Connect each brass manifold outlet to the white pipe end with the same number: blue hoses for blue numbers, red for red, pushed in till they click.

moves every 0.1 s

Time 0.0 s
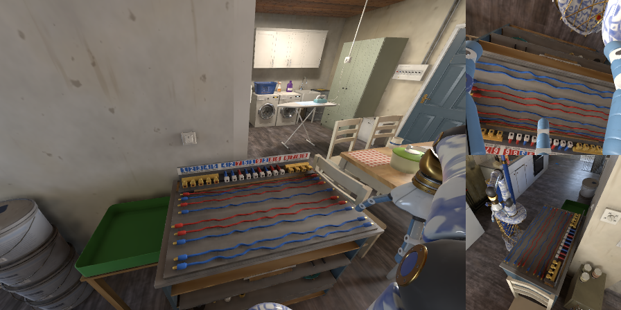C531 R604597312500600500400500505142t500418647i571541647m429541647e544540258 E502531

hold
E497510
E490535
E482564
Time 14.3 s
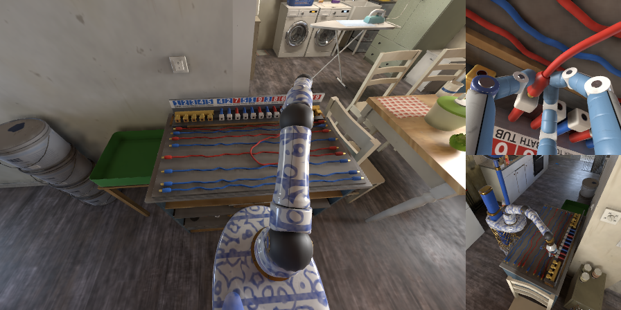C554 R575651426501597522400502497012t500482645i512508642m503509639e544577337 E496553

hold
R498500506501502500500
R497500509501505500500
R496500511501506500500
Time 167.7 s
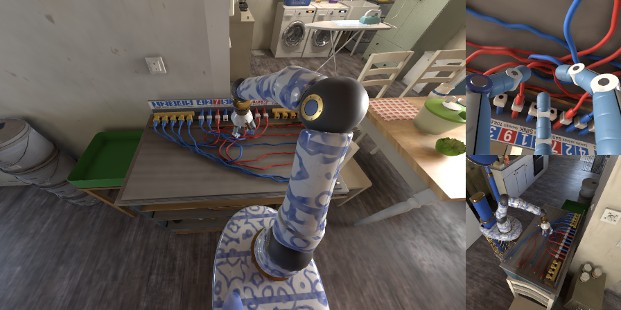C554 R511635383504598522401501517035t500474647i522512647m478513647e539541301 E496553

R556500467499528499500
R557501467499528499500
R557501467499528500500
R556501468499527500500
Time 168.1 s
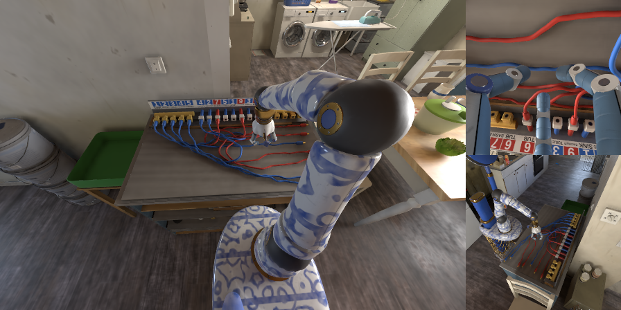C554 R535635369513598518416501554036t500474647i522513647m478513646e539535287 E496553

R556501468499527499500
R557502468499527499500
R557502468499527499500
R557501469499527499500
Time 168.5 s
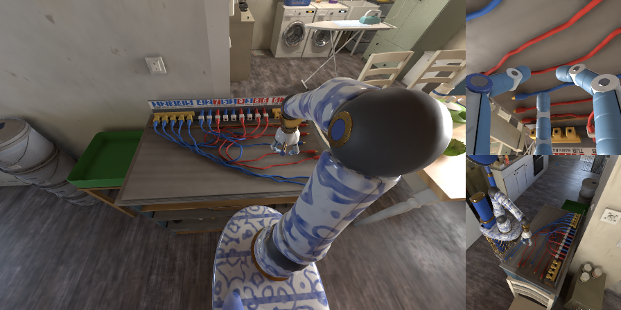C554 R558636355519598511442502582036t500474647i522513647m478513646e539533279 E496553

R556501469499529499500
R556503468499529499500
R555507468499521499500
R554511468499512499500
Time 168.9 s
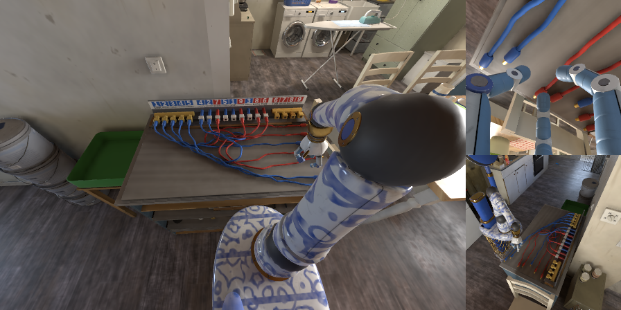C554 R581638341522598503476503597036t500474647i522513647m478513646e541533276 E496553

R553515468
R550517469
R540515475500500499500
R528511482
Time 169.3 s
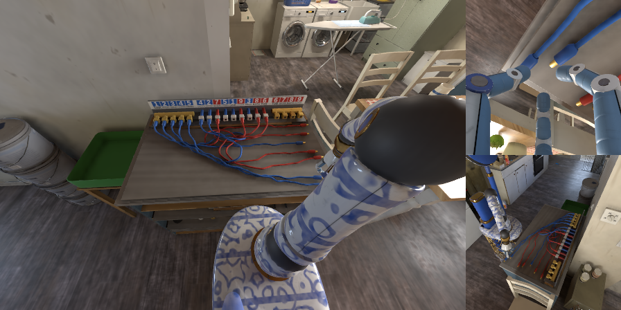C554 R601644329522598502480503598036t500474647i522513647m478513646e547534277 E496553

R515506491
hold
hold
hold
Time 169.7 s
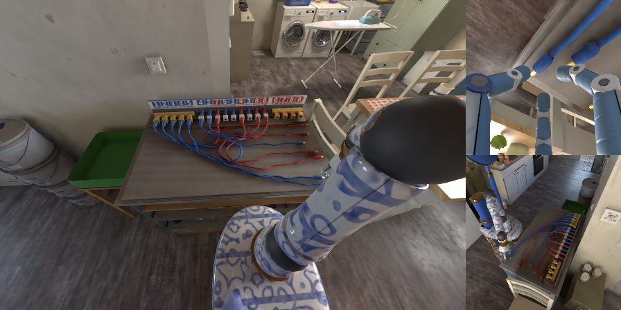C554 R605646327522597502480503598036t500474647i522513647m478513646e549534278 E496553

hold
hold
R502514503
R504527505500501500500e519507514
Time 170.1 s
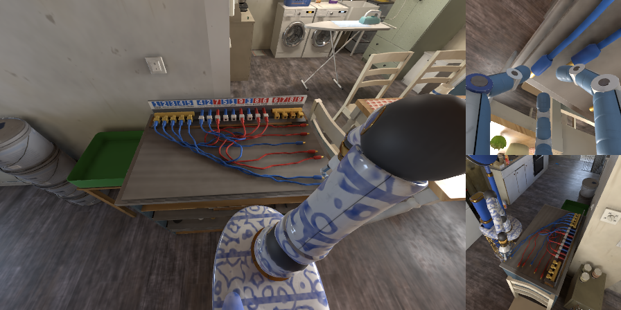C554 R606650328522597501480503598036t500474647i522513647m478513646e550535279 E496553

R504529504
R501522501
R499512499
R500505500
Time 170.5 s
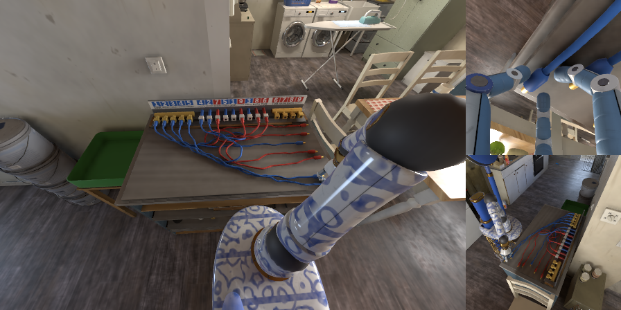C554 R606657328522597501481503598034t500474647i520511645m478513646e556537283 E496553

Ri503502502
R501502500
Ri504503503
Rt500503500i501501502m502498500
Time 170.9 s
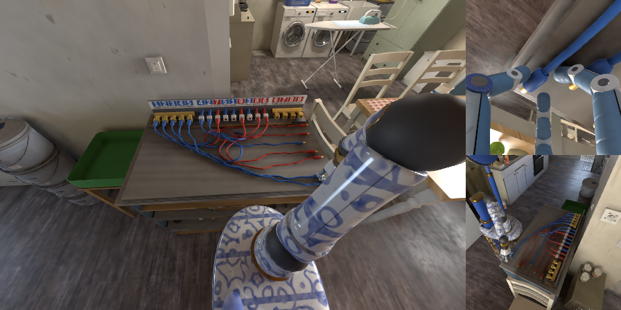C554 R606657328522598502481503598034t500474647i520511645m478513646e556537283 E496553

R501503500t500505500i499500502m504498500
Rt500505500m504498500
R502504500t500505500i499500502m504498500
Rt500505500i499500502m504498500
